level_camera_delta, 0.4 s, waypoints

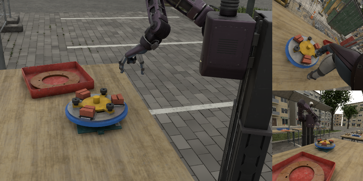R 2 422 1090, 0 100 0, -99 0 16, 70, tips 12 -2 105, 20 81 105, 5 80 105, -8 34 55, -18 33 50. Base. Camera 651, 2 42 91, 100 -4 0

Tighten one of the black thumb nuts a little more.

R505496505500501499500t500499500m500501500r500500500l500500500 B500500500
